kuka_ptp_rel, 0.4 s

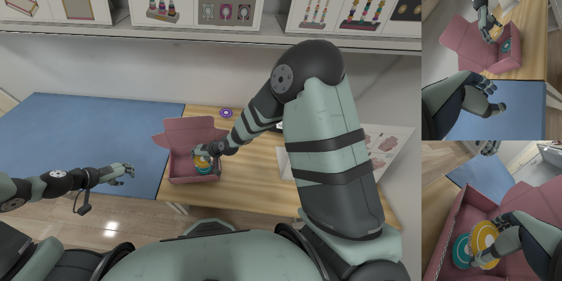R joints 131 -8 14 121 -22 18 -47, 414 3 108, 2 3 -100, 51 86 4, 78, tips 13 -8 104, 18 81 105, 3 84 105, -11 82 103. L joints 150 29 -41 135 -42 -6 -96, 347 298 142, 8 0 -100, -64 77 -5, 30, tips 13 -18 104, 18 -60 105, 4 -60 106, -11 -61 102. Torso joints 772. Base. Head -6 55. Camera 126 -6 674, 57 -6 -82, -10 -99 0

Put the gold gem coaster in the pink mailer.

R: PTP_REL {A1 -5.30, A2 -0.26, A3 -1.22, A4 -3.51, A5 -0.52, A6 1.09, A7 -1.73}
R: GRIP(62.8)
R: SET_thumb({thumb_x 0.0, thumb_y 1.8, thumb_z -0.6})
R: SET_index({index_x 0.2, index_y -1.1, index_z -0.5})
R: SET_middle({middle_x -0.3, middle_y -1.0, middle_z 0.1})
L: PTP_REL {A1 -0.05, A2 -0.09, A3 0.16, A4 -0.02, A5 0.05, A6 0.07, A7 0.16}
L: GRIP(30.4)
